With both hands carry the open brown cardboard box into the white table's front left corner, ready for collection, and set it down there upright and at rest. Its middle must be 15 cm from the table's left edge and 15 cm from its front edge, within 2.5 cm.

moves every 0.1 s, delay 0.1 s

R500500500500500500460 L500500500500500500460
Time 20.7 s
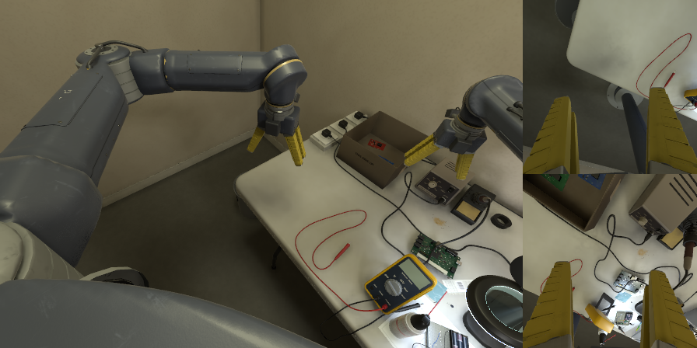C550 R627629363500600500592500461110e639579278 L511616365500600500592500461110e425558366

R500500502500500500460 L504500503501500500460
R500500504501501499460 L510500509502501499460
R500501508501502499500 L520501516503502498500
R501501512502504498460 L528502523505503497460
R501501516502505498460 L535502530507504496460
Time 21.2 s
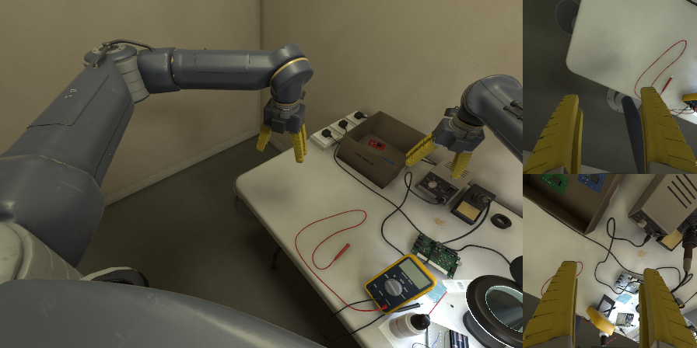C550 R627629365501600501591499459092e638579279 L516616370502600503591500460086e428558366

R501501517503505497465 L540502534509504495470
R501502518503506497500 L543503536510504495500e532506502
R501503518503506497500 L543504536510505495500e532509501
R501503518504506497500 L543505536510506494500e531506500
R501502518504506496500 L543504537511506493500e530499500
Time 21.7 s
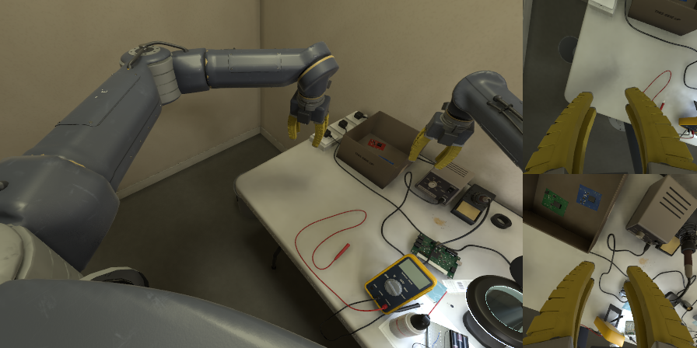C550 R628630374506600505587497450051e633579285 L537617387510598517588499452051e444559368

R502503517504507496500 L544505537512506493500e530498499
R501503518504508496500 L544506536513506493500e530497498
R502504517504508495500 L543508536514506492500e529502497
R502504517505509495500 L543509536515507492500e528504496
R503506516505509495500 L541511535515508492500e525509495
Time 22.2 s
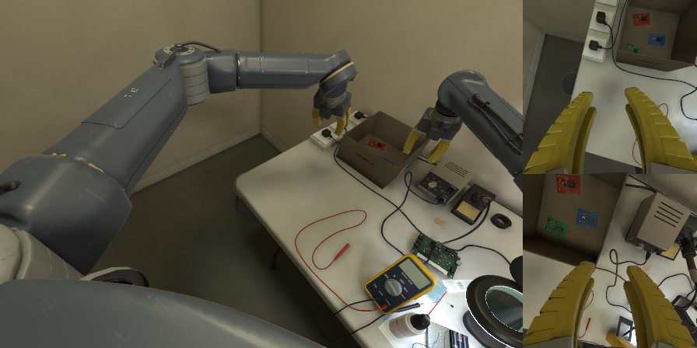C550 R629632383514598510579495439051e627579291 L559621406524591535582500443051e460558367

R503507515505509495500 L539512532516508491500e523510495
R503507512505510495500 L534513528516508490500e517516495
R502507510506510495500 L529513524516508491500e512520495
R503507507505509495500 L523513518515507492500e508517496
R502506505504507496500 L517512513513506493500e505515496
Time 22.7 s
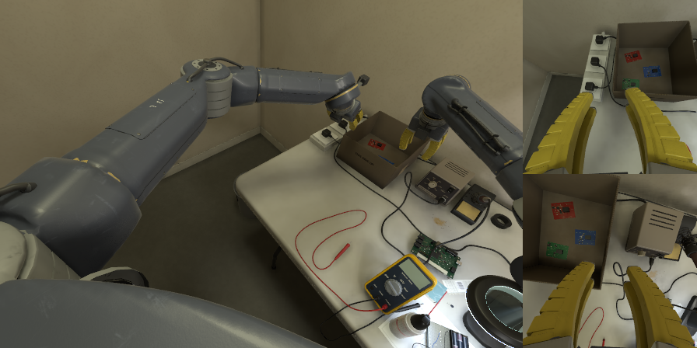C550 R630635390525596515567495426051e622580295 L577627420542575552574505433051e472564364

R501504503503505497500 L511510509510505494500e500515497
R501504502502504498500 L507509505507504495500
L504505503504503497500
R500501500501501499500
L501499500501500499500
